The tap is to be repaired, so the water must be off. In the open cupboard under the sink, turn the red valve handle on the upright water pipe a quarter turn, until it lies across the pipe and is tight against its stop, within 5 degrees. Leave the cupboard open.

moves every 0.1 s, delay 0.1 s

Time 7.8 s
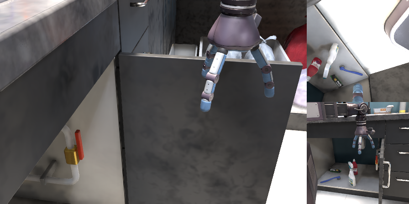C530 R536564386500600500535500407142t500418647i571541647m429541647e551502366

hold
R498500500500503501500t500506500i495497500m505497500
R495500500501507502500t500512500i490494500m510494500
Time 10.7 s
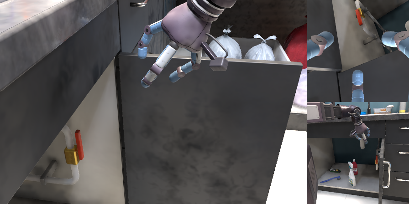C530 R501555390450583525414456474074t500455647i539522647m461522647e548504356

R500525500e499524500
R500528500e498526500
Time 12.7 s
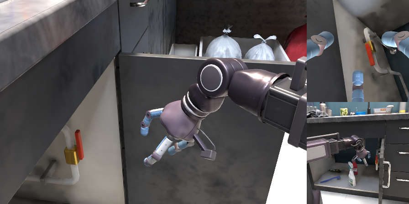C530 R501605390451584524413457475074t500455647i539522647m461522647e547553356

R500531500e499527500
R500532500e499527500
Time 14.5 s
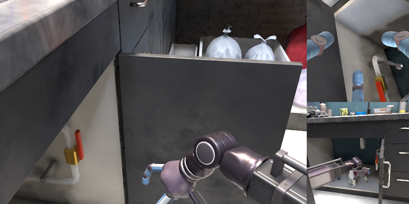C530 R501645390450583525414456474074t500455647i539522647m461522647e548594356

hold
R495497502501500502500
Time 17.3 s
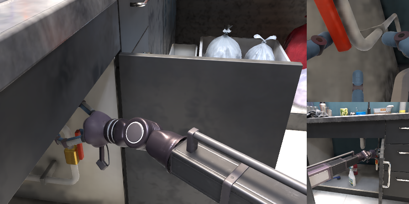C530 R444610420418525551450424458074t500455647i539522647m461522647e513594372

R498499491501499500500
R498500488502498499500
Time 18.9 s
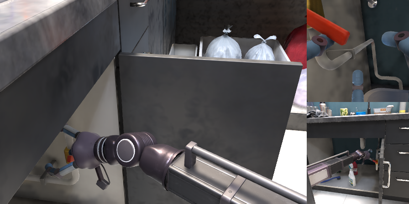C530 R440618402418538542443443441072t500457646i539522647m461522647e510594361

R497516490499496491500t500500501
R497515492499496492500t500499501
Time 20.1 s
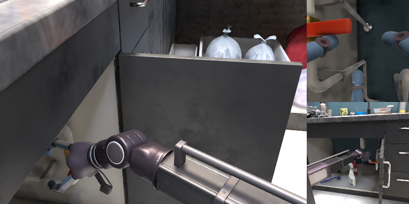C530 R439627399424553537438456435069t500463645i539522647m461522647e505594361

Rt500484502
Rt500483502
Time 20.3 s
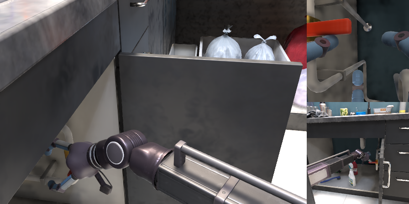C530 R439627399424553537438456435069t500462645i539522647m461522647e505594361

Rt500481502
R501500497496500502500t500473501i506503500m494503500
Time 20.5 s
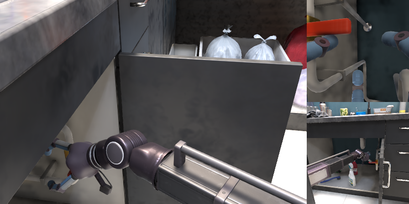C530 R439627399424553537438456435069t500462645i539522647m461522647e505594361

R504496497497500505500t500465499i510506500m490506500
R511490496499500508500t500457497i514508500m486508500
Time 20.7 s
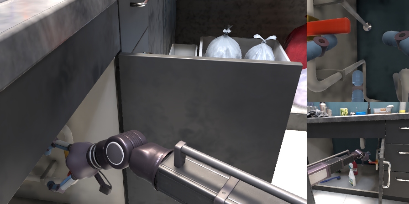C530 R439626398423553537438456435075t500459646i541524647m459524647e505594361

R519486495500501509500t500453493i516509499m484509499
R528485494501501509500t500450488i517510499m484510499
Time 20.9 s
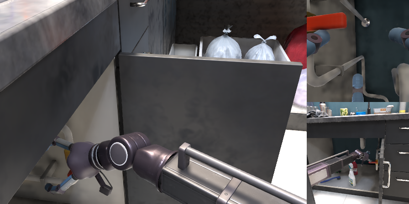C530 R440624397421548537441454434098t500444647i549528647m450528647e507594360

R532485493501501509500t500470492i517510500m483510500
R538487490501500507500t500501504i514508500m486508500
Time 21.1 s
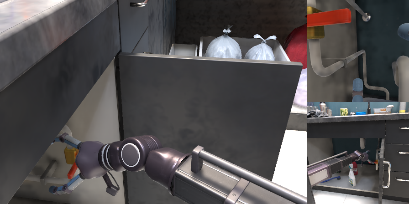C530 R445621397419544538443451434138t500408639i560534647m440534647e513594358

R541491487501500505500t500512509
R547495485
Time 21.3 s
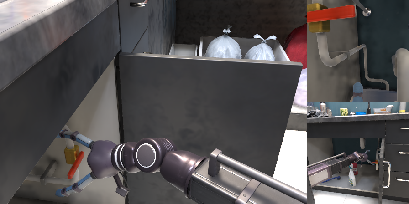C530 R452619395417540538445449434142t500407641i570540647m431540647e520594356

R551499484500500500500t500507503
R554503484t500504501
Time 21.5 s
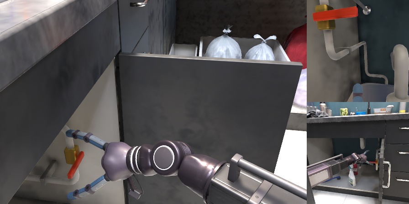C530 R458618393416539538446449434142t500414645i571541647m429541647e528594353

R552505485499500497500
R542505488499500497500
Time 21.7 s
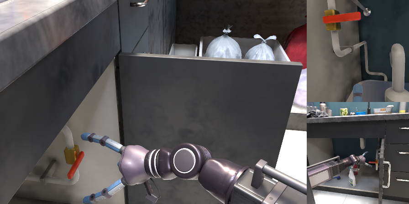C530 R468619390416540538445449434142t500417646i571541647m429541647e537594349

R531504491499500497500
R517503495
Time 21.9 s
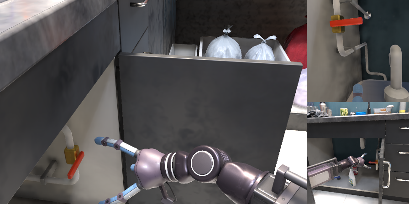C530 R477620387417542538444449434142t500418646i571541647m429541647e545594346

hold
hold
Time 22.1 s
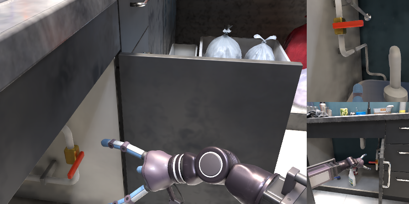C530 R480620386418543538444450434142t500418646i571541647m429541647e548594345

hold
hold
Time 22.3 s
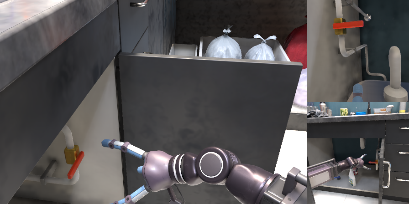C530 R480620386418543538444450434142t500418646i571541647m429541647e548594345

hold
hold
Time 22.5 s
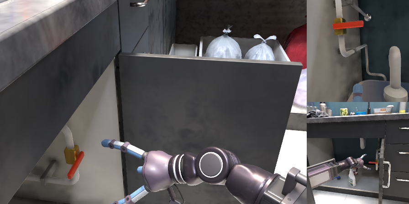C530 R480620386418543538444450434142t500418646i571541647m429541647e548594345

hold
hold
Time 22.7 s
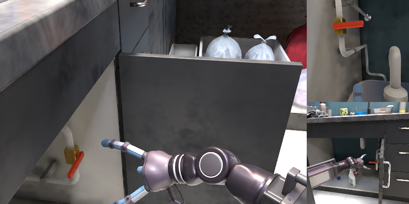C530 R480620386418543538444450434142t500418646i571541647m429541647e548594345

hold
hold
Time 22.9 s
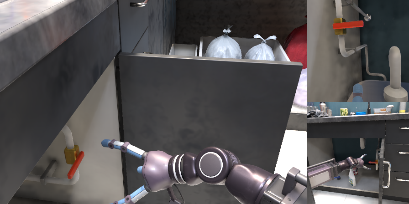C530 R480620386418543538444450434142t500418646i571541647m429541647e548594345

hold
hold
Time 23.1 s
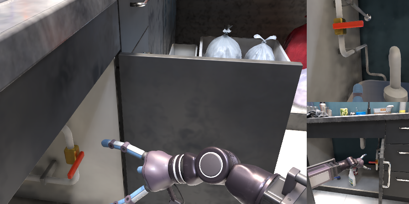C530 R480620386418543538444450434142t500418646i571541647m429541647e548594345

hold
hold
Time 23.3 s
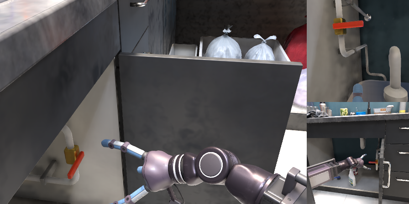C530 R480620386418543538444450434142t500418646i571541647m429541647e548594345

hold
hold
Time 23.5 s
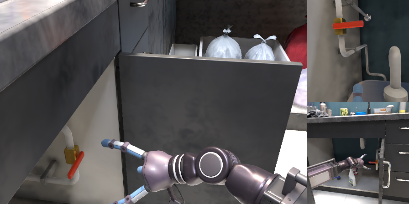C530 R480620386418543538444450434142t500418646i571541647m429541647e548594345

done
